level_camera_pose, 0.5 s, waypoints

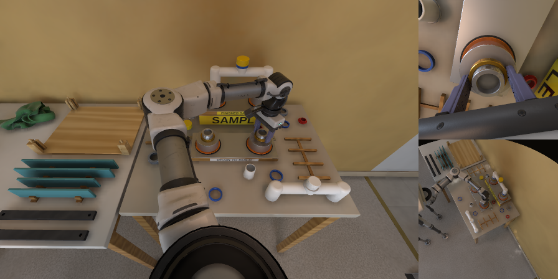R 214 531 494, 0 100 0, -51 -1 86, 57. Base. Camera 1420, 0 75 66, 100 0 0
R553633374500600500449499586057 B500500500

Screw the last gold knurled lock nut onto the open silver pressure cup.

R553633374499600500559501581053
